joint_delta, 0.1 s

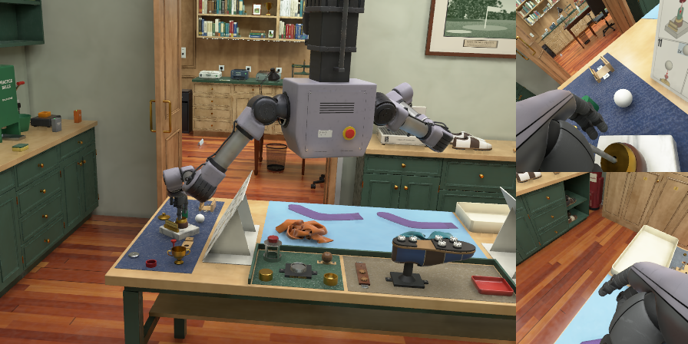R joints 17 64 111 44 -105 117, 480 -572 425, 41 24 -88, -9 -95 -30, 63, tips 15 -7 124, 25 99 126, 5 44 74, -11 40 66, -27 38 59. L joints -5 38 92 51 -51 -23, 450 463 87, 1 1 -100, -94 33 -1, 61, tips 16 -9 125, 24 -84 125, 5 -84 125, -11 -40 66, -27 -38 60. Torso joints 589. Base. Camera -1726 700 906, 93 -25 -27, -25 -97 3

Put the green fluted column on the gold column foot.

R500499500499499500499t500500500i500500500m500500500r500500500l500500500 L474569582517481582501t500500500i500500500m500499500r500500500l500500500 B500500500
